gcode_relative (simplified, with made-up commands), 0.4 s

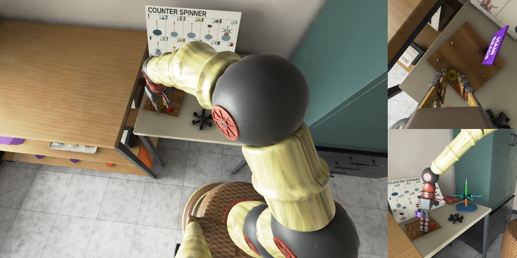R 429 464 39, 13 15 -98, 76 -65 0, 28. Base. Camera 34 211 731, 41 10 -91, 24 -97 0

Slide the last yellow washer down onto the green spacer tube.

G91 G1 X5.8 Y-27.8 Z45.7 A0.0 B0.0 C0.0 S0.0
